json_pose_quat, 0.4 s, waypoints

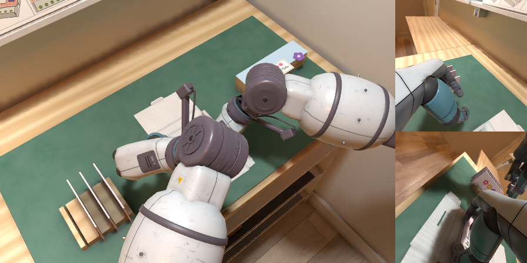R 619 -61 819, 26 1 -97, 3 100 2, 35, tips 21 20 140, 23 96 141, 9 54 93. L 669 72 941, 54 -24 -80, -27 -96 11, 14, tips 22 -33 153, 23 -81 154, 9 -54 92. Base. Camera 301 190 1579, 44 -31 -84, -61 -79 -2
{"right": {"position": [0.619, -0.061, 0.819], "rotation": [0.130, 0.015, 0.991, 0.008], "gripper": 0.035, "thumb": [0.021, 0.020, 0.140], "index": [0.023, 0.096, 0.141], "middle": [0.009, 0.054, 0.093]}, "left": {"position": [0.669, 0.072, 0.941], "rotation": [0.094, 0.943, -0.113, 0.299], "gripper": 0.014, "thumb": [0.022, -0.033, 0.153], "index": [0.023, -0.081, 0.154], "middle": [0.009, -0.054, 0.092]}, "base": [0.000, 0.000, 0.000]}

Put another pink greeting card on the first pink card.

{"right": {"position": [0.619, -0.062, 0.812], "rotation": [0.129, 0.015, 0.991, 0.012], "gripper": 0.036, "thumb": [0.023, 0.018, 0.141], "index": [0.022, 0.096, 0.141]}, "left": {"position": [0.654, 0.143, 0.952], "rotation": [0.005, 0.942, 0.031, 0.336], "thumb": [0.022, -0.033, 0.154], "index": [0.023, -0.081, 0.155], "middle": [0.009, -0.054, 0.093]}}
